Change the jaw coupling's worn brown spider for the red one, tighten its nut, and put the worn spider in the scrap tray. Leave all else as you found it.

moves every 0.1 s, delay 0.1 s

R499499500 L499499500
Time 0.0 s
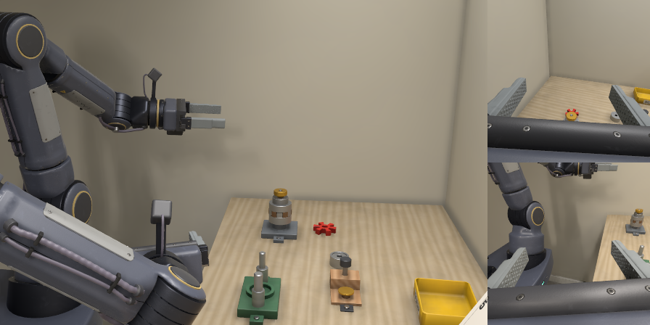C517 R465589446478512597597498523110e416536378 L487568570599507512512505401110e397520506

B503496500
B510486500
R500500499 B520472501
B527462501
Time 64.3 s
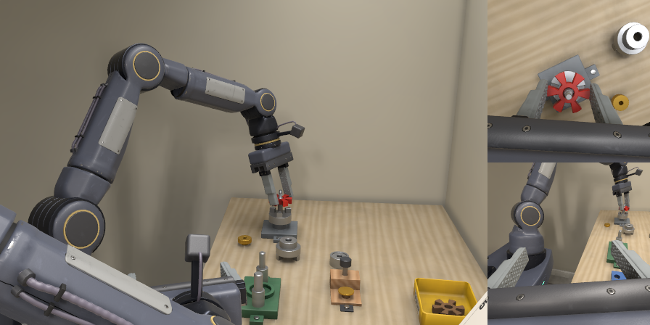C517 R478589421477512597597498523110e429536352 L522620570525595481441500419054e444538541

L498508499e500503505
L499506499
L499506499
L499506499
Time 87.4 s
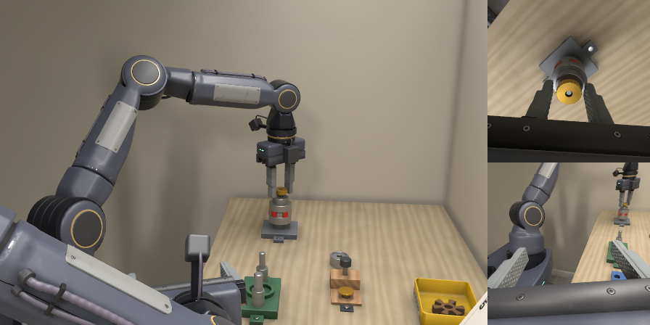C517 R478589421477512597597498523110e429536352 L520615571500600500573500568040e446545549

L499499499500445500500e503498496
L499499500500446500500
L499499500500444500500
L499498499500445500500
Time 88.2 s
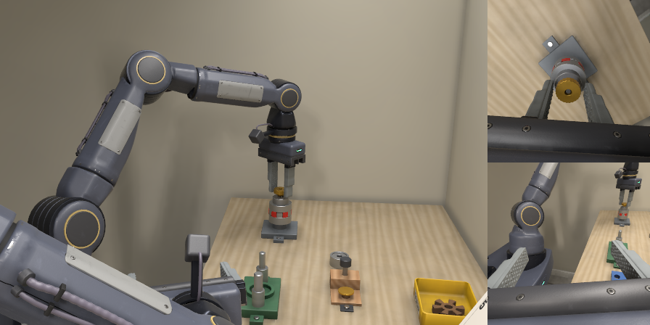C517 R478589421477512597597498523110e429536352 L521615571500600500427500568040e448542544

L499499500500444500500
L499499500500444500500
L498498499500445500500
L499498499500444500500
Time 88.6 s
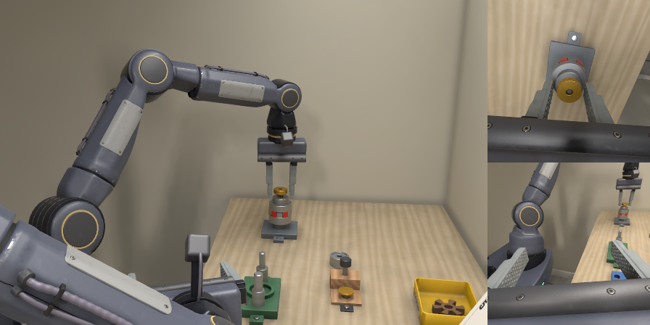C517 R478589421477512597597498523110e428536352 L521615571500600500400500492040e450541541

L499499500501444500500
L499499500501444500500e502498497
L499499500500444500500
L499499500500447499460
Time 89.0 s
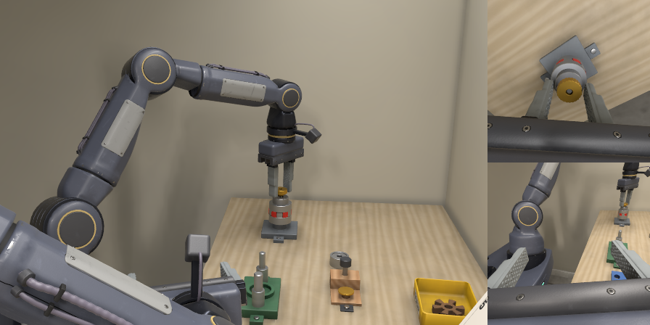C517 R478589420477512597597498523110e429536352 L520615571500600500439500421040e451540539

L499499499500459499500
L499499499500474500500
L499499499500488500500
L499499500500496500500
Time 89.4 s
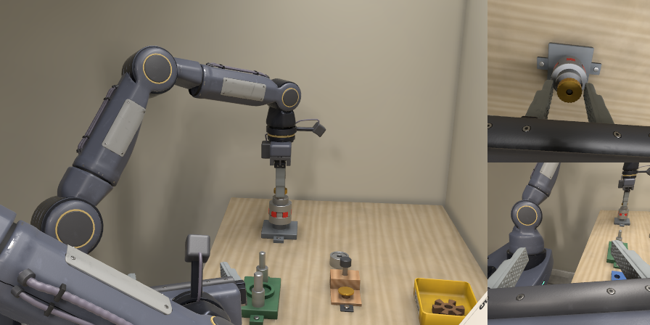C517 R478589420477512597597498523110e429536352 L521615571500600500494500400039e452539537

hold
hold
hold
hold
L499499501501512500500
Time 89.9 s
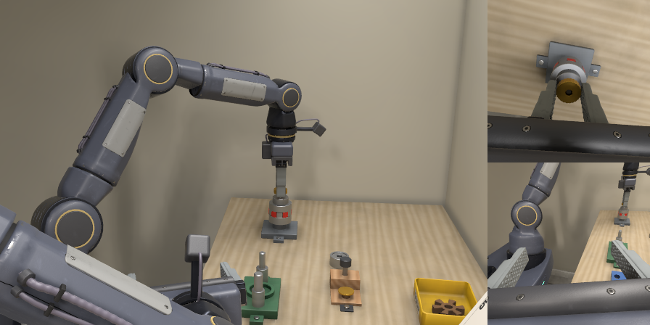C517 R478589420477512597597498523110e429536352 L521615571500600499498499400031e452539537

L499499501501526500500
L499499501500539500500
L499499501500550500500
L499499501501555500500e496503508
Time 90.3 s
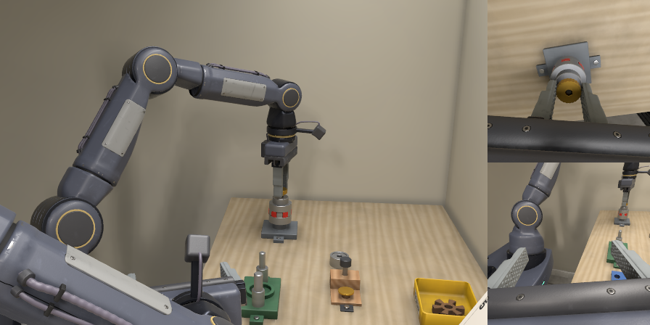C517 R478589420477512597597498523110e429536352 L521615571500600500457499410031e452539538

L499499501500557500500
L499499501500556500500
L499499501500556499500
L499499501500556500500
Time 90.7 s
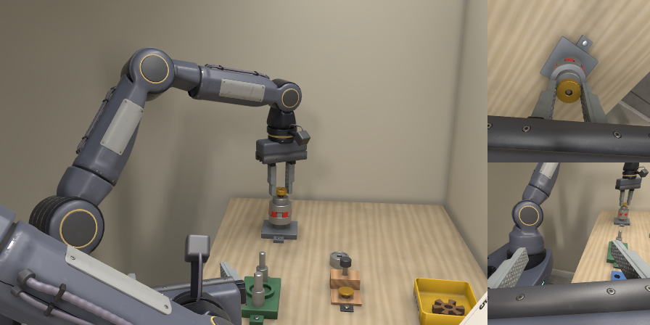C517 R478589420477512597597498523110e429536352 L521615571500600500404500471031e450540541

L499499501500556500500
L499499501500556499500e496505507
L499499501500557500500
L499499501500557500500
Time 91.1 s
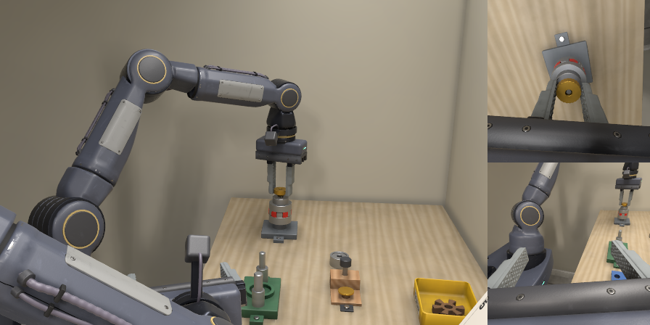C517 R478589420477512597597498523110e429536352 L520615571500600500413500550031e449541543

L499499501500557499500
L499499501500556499500
L499499501500556499500e496505509
L499499501500557500500
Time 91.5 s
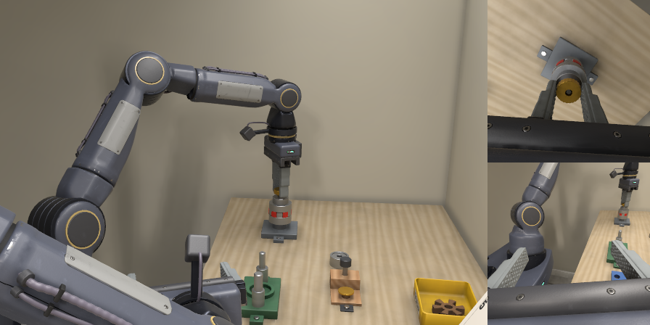C517 R478589420477512597597498523110e428536352 L520615571500600500479500598031e448543545

L499499501500556500500
L499499501500555500500
L499499500500555500500
L499499500500556500500e497507509
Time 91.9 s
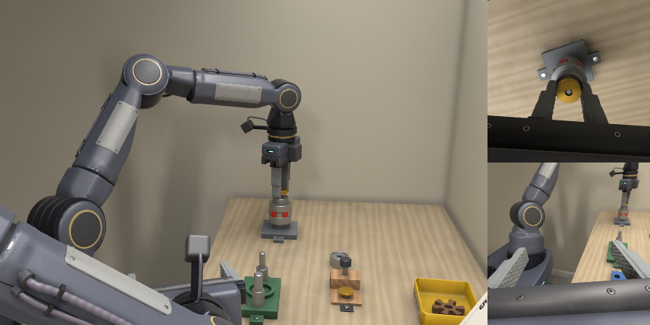C517 R478589420477512597597498523110e429536352 L520615571500600500557500582031e446545548

L499499500500557500500
L499499500500556500500
L499499500500556500500
L499499500500556500500
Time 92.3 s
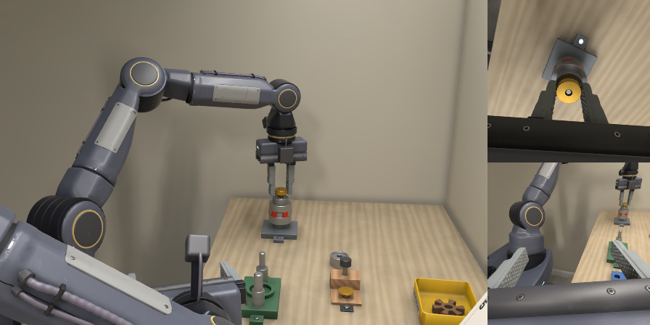C517 R478589421477512597597498523110e429536352 L520615571500600500599500513031e445547551

L499499500500553500510e499508509
L499499500500540500509
L499499500500526500500
L499499500500512500500
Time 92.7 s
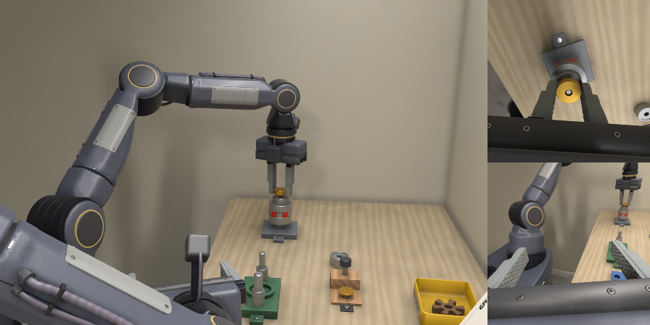C517 R478589421477512597597498523110e429536352 L520615571500600500585500447033e444550554

hold
hold
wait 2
L499499500500488500500
L499499500500475500500
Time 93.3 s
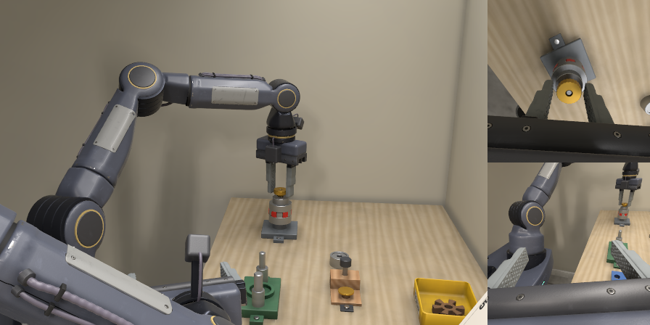C517 R478589421477512597597498523110e429536352 L521615571500600500581500442040e444550555

L499499499500461500500
L499499499500450500500
L499499499500447500500
L499498500500444500500e502496495
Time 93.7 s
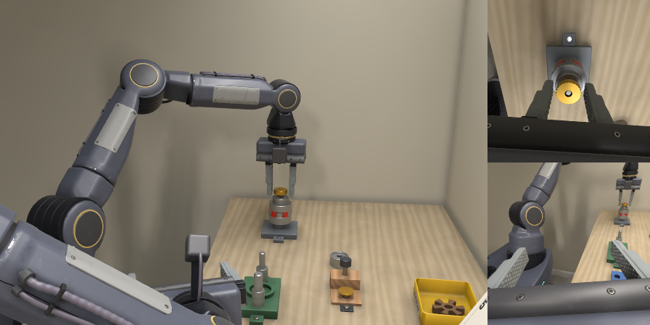C517 R478589421477512597597498523110e429536352 L521615571500600500600500492040e445548552

L499499499500445500500
L498499500500444500500
L499499499500445500500
L499499499500444500500
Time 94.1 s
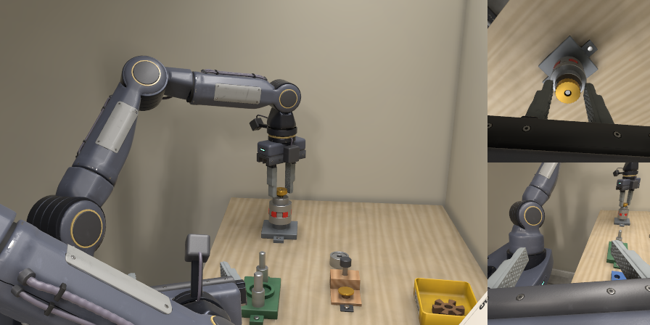C517 R478589421477512597597498523110e429536352 L521615571500600500574500568040e446546550

L499499499500445500500e502497495
L498499500500444500500
L498499500500445500500
L499498499501446500500
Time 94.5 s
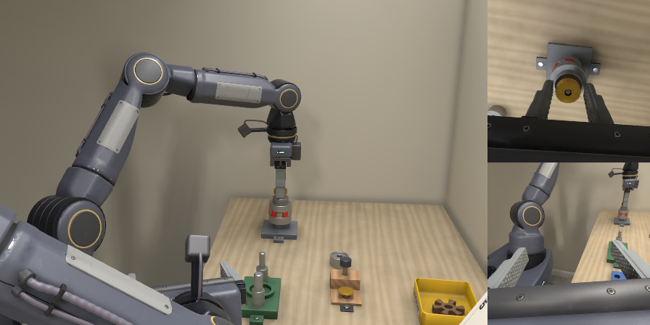C517 R478589421477512597597498523110e429536352 L520615571500600500499500600040e447544547

L499498499500445500500
L499499500500444500500e502498496
L499499500500444500500
L499500500500444500500
